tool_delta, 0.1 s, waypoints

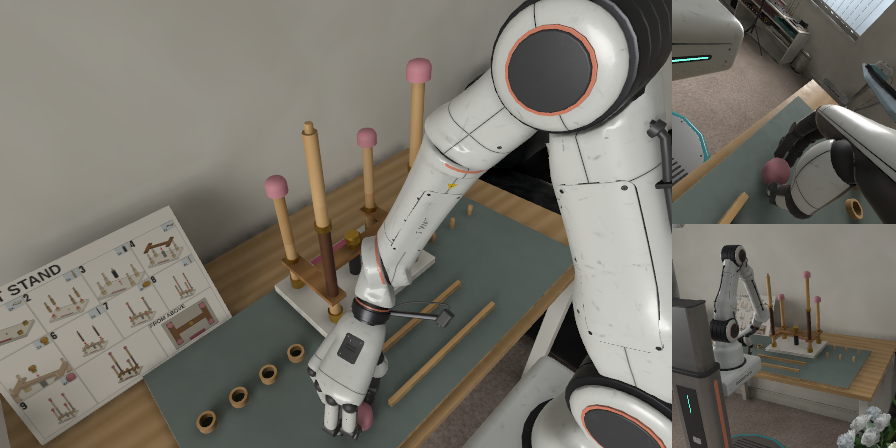R -25 737 345, -1 100 0, -59 -1 -81, 36, tips 21 37 176, 33 95 177, 9 93 178, -14 57 90, -30 56 81. Base. Camera 781, -6 65 76, 100 9 0

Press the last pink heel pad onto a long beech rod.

R500500456500500500483t501516496i499494499m500493497r500501495l501501496 B501500500
